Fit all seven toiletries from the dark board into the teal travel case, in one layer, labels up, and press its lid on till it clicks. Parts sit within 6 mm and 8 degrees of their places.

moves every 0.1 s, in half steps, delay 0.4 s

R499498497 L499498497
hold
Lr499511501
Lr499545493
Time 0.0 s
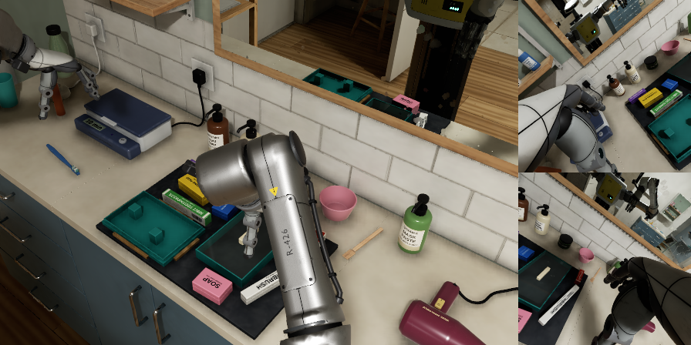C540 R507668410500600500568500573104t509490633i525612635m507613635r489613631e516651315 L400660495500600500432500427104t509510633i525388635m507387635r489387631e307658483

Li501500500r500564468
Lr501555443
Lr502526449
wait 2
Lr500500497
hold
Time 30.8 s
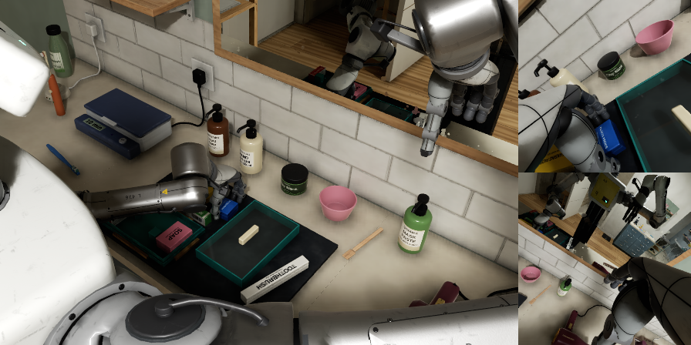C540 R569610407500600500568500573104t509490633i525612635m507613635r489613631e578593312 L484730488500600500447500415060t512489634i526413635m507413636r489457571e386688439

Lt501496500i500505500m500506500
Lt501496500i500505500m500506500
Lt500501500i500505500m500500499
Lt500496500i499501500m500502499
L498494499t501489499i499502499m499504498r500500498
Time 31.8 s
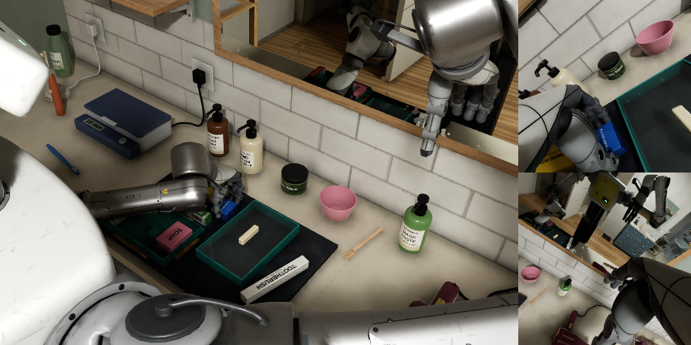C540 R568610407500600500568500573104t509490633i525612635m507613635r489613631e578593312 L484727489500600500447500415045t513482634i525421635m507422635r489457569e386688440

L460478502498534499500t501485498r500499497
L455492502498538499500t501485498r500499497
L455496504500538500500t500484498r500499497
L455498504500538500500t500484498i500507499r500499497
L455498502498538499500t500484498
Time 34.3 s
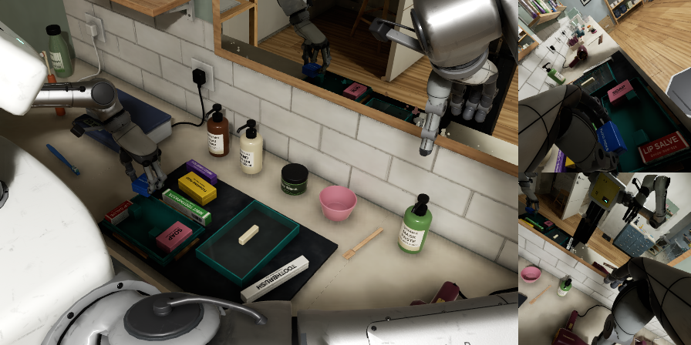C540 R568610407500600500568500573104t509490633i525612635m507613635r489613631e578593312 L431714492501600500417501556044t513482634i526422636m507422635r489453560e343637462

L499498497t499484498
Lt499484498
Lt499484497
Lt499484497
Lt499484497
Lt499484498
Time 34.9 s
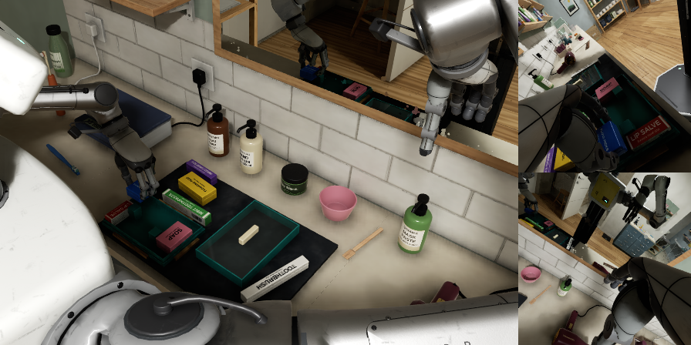C540 R568610407500600500568500573104t509490633i525612635m507613635r489613631e578593312 L429719492500600500421500562044t513482634i526422636m507422635r489453560e344640462

L500498496t499484498
Lt499484498
Lt499484497
Lt499484497
L502498496t499484497
L507498494500502500500t499485498
L507500494t499485498
L504504495501502498500t499484498
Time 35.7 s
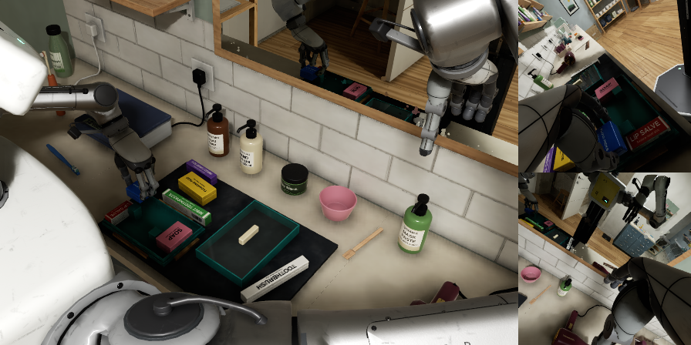C540 R568610407500600500568500573104t509490633i525612635m507613635r489613631e578593312 L429719492500600500421500561044t513482634i526422636m507422635r489453560e344640462

L502510496t499484498
L499516497t499484498
L499516497t499484497
L497510497t499484497
L497508497t499484497
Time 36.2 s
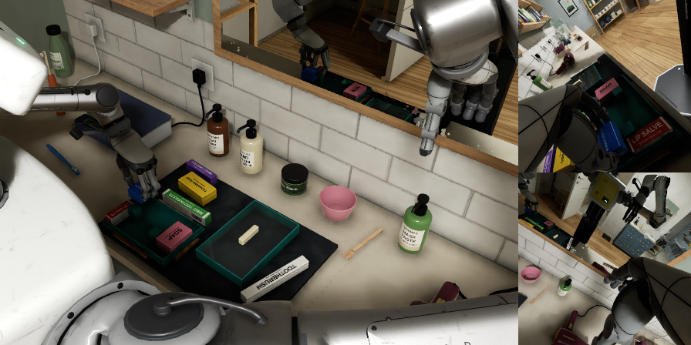C540 R568610407500600500568500573104t509490633i525612635m507613635r489613631e578593312 L430720492501600500422501563044t513483634i526422636m507422635r489453560e345641462

L499512497t499485498
L499516497t499485498
L498516499t499484498
L496512500t499484498
Lt499484498
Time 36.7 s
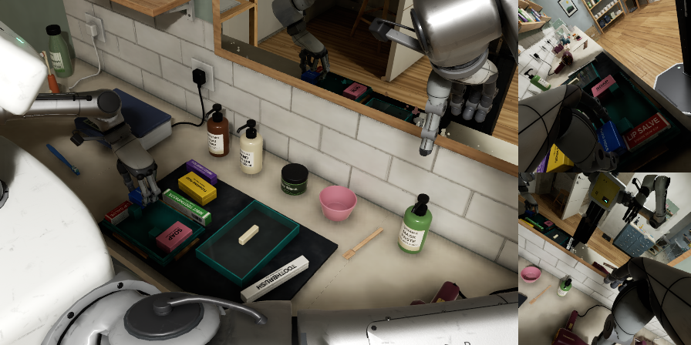C540 R568610407500600500568500573104t509490633i525612635m507613635r489613631e578593312 L430724491501600500422501563044t513482634i526422636m507422635r489453560e346644462

Lt499484497
Lt498484497
Lt498484497
Lt499492499i500503499m500504499
L501500498t500500501i500501500m500501500
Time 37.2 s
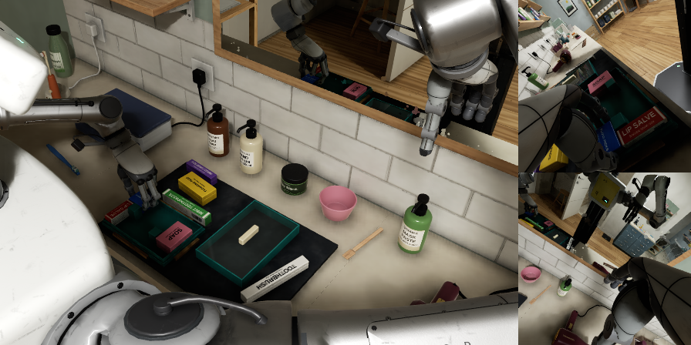C540 R568610407500600500568500573104t509490633i525612635m507613635r489613631e578593312 L429728492501600500422501563044t513482634i526422636m507422635r489453560e347646461

Lt500501500i500499500m500499500
L499498497
Lt500500499i500498500m500499500
Lm500499500
Lt499504500i500495500m500494500
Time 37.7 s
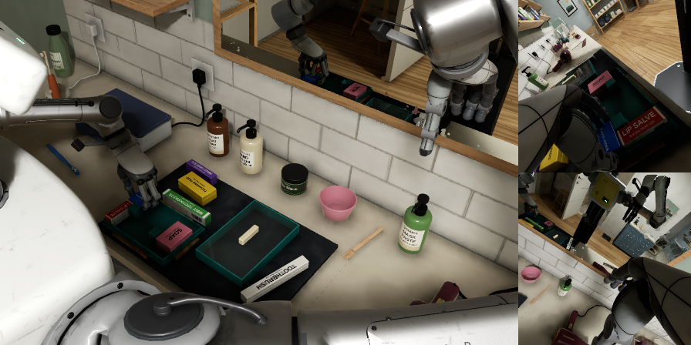C540 R568610407500600500568500573104t509490633i525612635m507613635r489613631e578593312 L429728492501600500422501563046t513484635i526422636m507422636r489453560e347646461

L499496497t499505500i500492500m500491500r500502505
L501480498t499503500
L501456498t500499500m500497500r500501506
L514442489r500501506
L537446471499502502500r500501505
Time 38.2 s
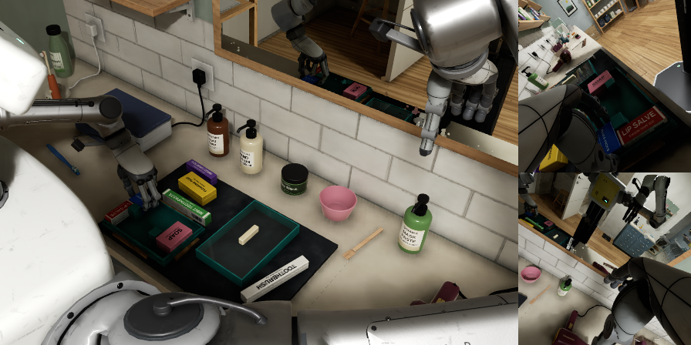C540 R568610407500600500568500573104t509490633i525612635m507613635r489613631e578593312 L429728492501600500422501563053t513486634i526418636m507418636r489453560e347646461

L561462457499506502500t500499500r500502504
L577482445500508500500t500499500r500501502
L586492440500508500500
L589498439500508500500
L589498437501508498500
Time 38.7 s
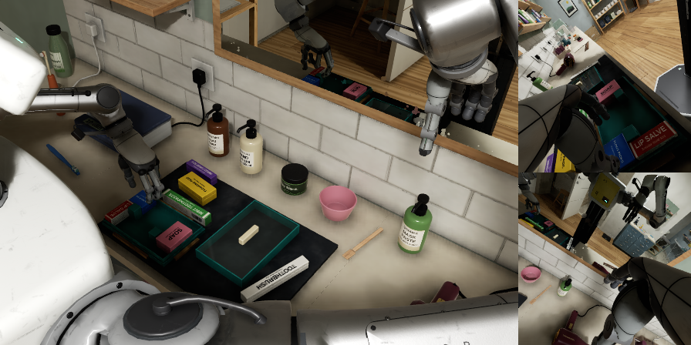C540 R568610407500600500568500573104t509490633i525612635m507613635r489613631e578593312 L435716488500600500423500564058t512487634i526412636m507413636r489456570e347641464

L589498437501508498500
L587498438499508497500
L589498439498508499500
L589498439500508500500
L589498439501508498500
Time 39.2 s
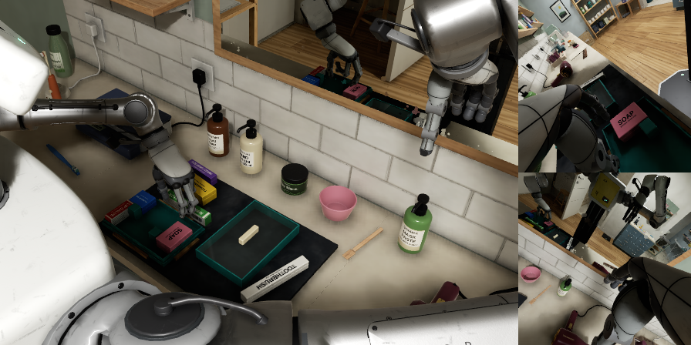C540 R568610407500600500568500573104t509490633i525612635m507613635r489613631e578593312 L459715472500600500428500569058t513486634i526412636m507413636r489457571e363651467

L587498438501506498500
L587496438501506498500
L587498438501508498500
L586500440501508498500
L581502442501508498500
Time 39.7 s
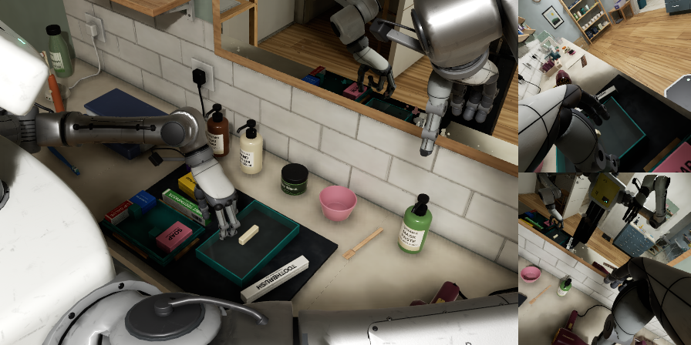C540 R568610407500600500568500573104t509490633i525612635m507613635r489613631e578593312 L483716456500600499433500575058t513486634i526412636m507413636r489457571e385660467

L574506448501506498500
L558518458501506498500
L534532473
L512534488
L502516496
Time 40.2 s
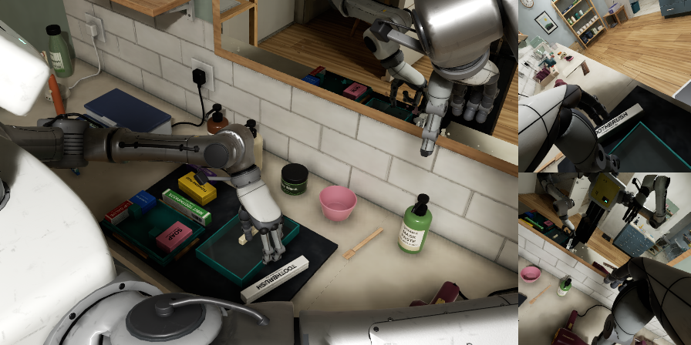C540 R569610407500600500568500573104t509490633i525612635m507613635r489613631e578593312 L507716440499600500439500579058t513486634i526412636m507413636r489457571e409665463

hold
hold
hold
hold
hold
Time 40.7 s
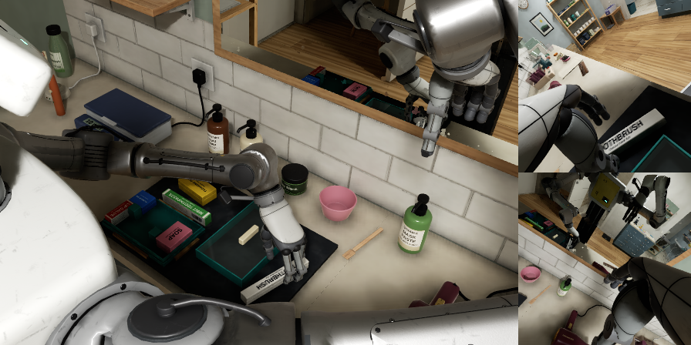C540 R569610407500600500568500573104t509490633i525612635m507613635r489613631e578593312 L514723435500600500441500580058t513486634i526412636m507413636r489457571e415667460

L496500500
hold
hold
L497498501
hold
Lt500498500i500502500m500503500
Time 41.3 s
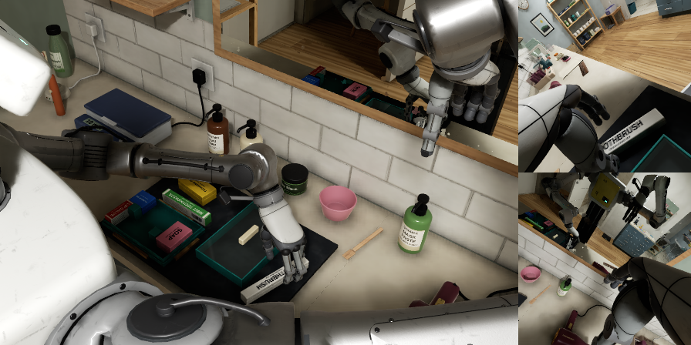C540 R569610407500600500568500573104t509490633i525612635m507613635r489613631e578593312 L514723435500600500440500580058t513486634i526412636m507413636r489457571e414667460

Lt501495500i500505500m500506500
L498502499
L498512499t501495500i500505500m500506500
L498520499t501496500i500506500m500506500
L498524499t501496500i500506500m500506500
L497526501t501496500i500506500m500506500
L496518500t501496500i500506500m500506500
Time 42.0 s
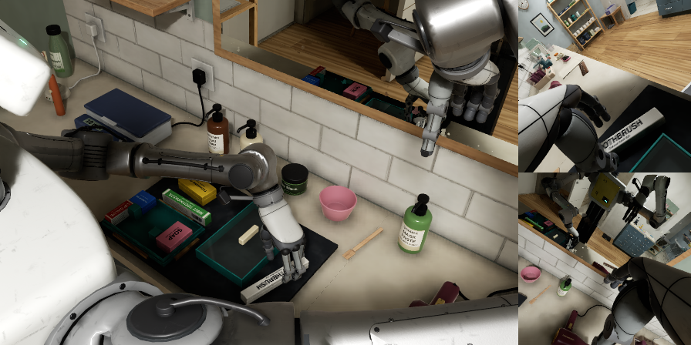C540 R569610407500600500568500573104t509490633i525612635m507613635r489613631e578593312 L514723436500600500440500580049t513482634i526417636m507418636r489457571e414668460

L498508499t501496500i500506499m500506499
L498502499t501496500i500506499m500506499
Lt501496500i500506500m500506500
Lt501496500
Lt501496500i500504500m500505500
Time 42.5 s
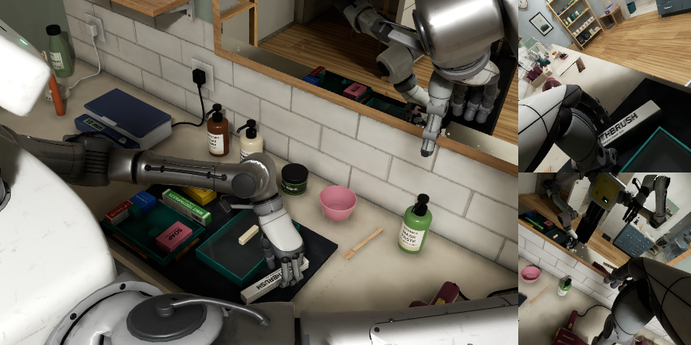C540 R569610407500600500568500573104t509490633i525612635m507613635r489613631e578593312 L514730436500600500441500580033t514476634i526426636m507427636r489457571e415670458

Lt501496500i499505500m500503500
Lt500501500i500505500m500501499
Lt500498500i499500500m500502499
Lt501492498i499502499m499504498r500500499
Lt502485497i499503498m499506498r500500497
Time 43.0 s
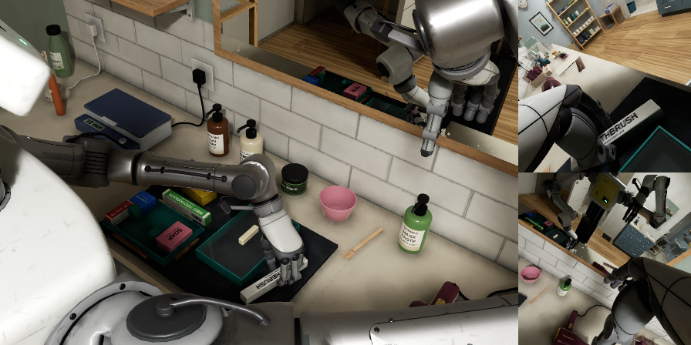C540 R569610407500600500568500573104t509490633i525612635m507613635r489613631e578593312 L514730436500600500440500580022t515472634i526433635m507434636r489457571e415670458

L498494499t502483496i499506498m499507497
L498468499t501485496m500508497r500500497
L496442500t501486496i499508498r500500497
L485432504500492500500t501486496r500500497
L473436507497484501500t501486497r500500497
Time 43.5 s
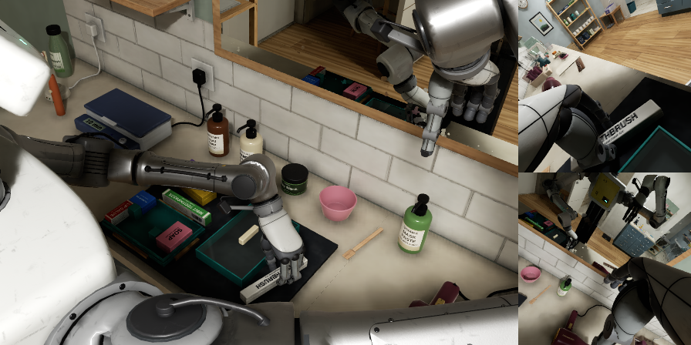C540 R569610407500600500568500573104t509490633i525612635m507613635r489613631e578593312 L514730436500600500440500580020t515470634i525434635m506435635r489457569e415670458

L457456514498474499500t501485496i499507498r500499497
L444478519500468500500t501485496r500499497
L438494521500464500500t501485496r500499497
L439498519499462502500t501485496r500499498
L439500519499462502500t501485496
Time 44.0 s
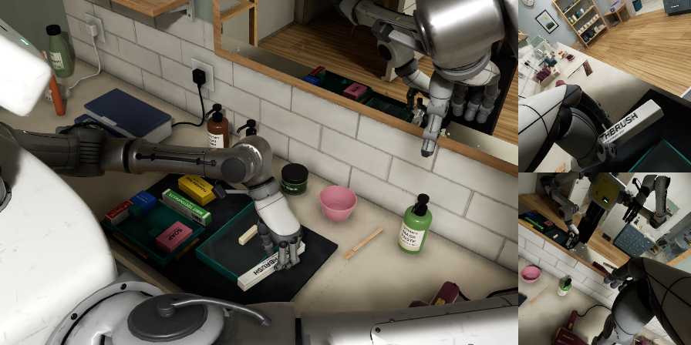C540 R569610407500600500568500573104t509490633i525612635m507613635r489613631e578593312 L511715437500600500434500575019t515470634i526435636m507435635r489457565e406666463

L439500519500462500500t500485496r500498499
L439500519500462500500t500485496
L439500519500462500500t500485496
L441500520500462500500t500485496
L439500519500462500500t500485496
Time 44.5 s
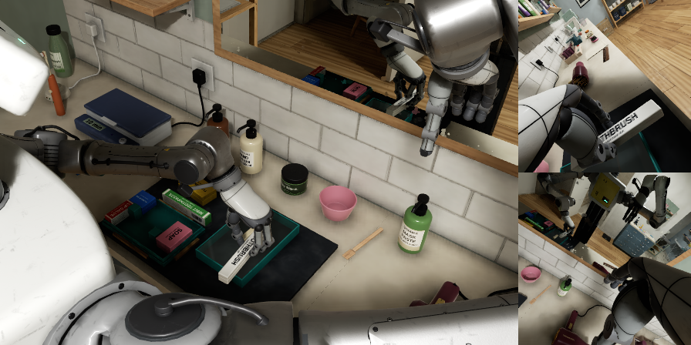C540 R568610407500600500568500573104t509490633i525612635m507613635r489613631e578593312 L494714443500600500412500547019t515470634i526435636m507435635r489455561e384670460

L439500519502462501500t500485496
L441500520502464501500t500485496
L441500520500464500500t500485496
L439502519501462503500t500485496
L440500517501462503500t500485496
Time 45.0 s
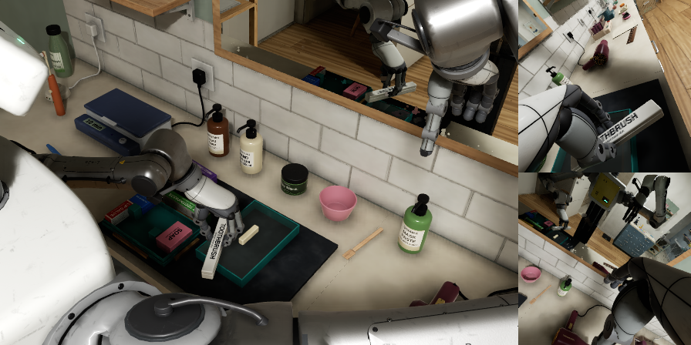C540 R568610407500600500568500573104t509490633i525612635m507613635r489613631e578593312 L478714449501600499401501513019t515470634i526435636m507435635r489453560e364673451

L442500518502462501500t500485496
L441500520502462501500t500485496
L439500519501462503500t500485496
L441500520499462502500t500485496
L441500520500462500500t500485496
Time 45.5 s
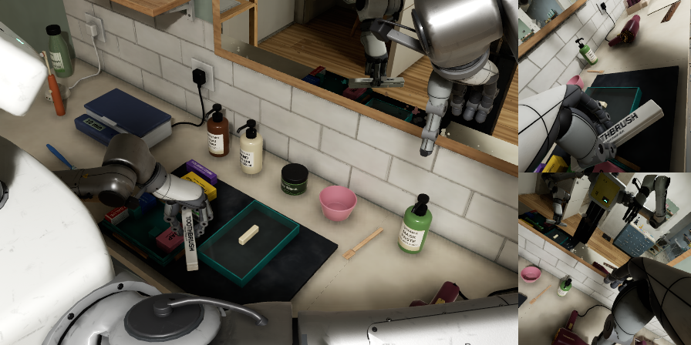C540 R568610407500600500568500573104t509490633i525612635m507613635r489613631e578593312 L462714454501600499403500477019t515470634i526435636m507435635r489453560e349676438

L442500518502462501500t500485496
L442502518501462503500t500485496
L444504517501464503500t500485496
L450508515501468503500t500485496
L462520512502476501500t500485496
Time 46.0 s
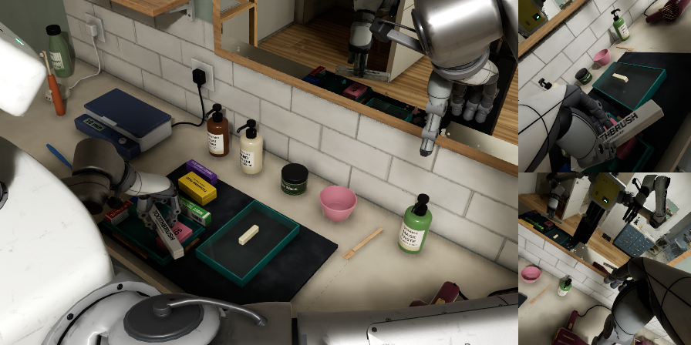C540 R568610407500600500568500573104t509490633i525612635m507613635r489613631e578593312 L446714460501600499417500444019t515470634i526435636m507435635r489453560e339678424

L475530506502486501500t500485496
L488522503501494503500t499485496
L496508498499498502500t499485496
Lt499485496
Lt499485496
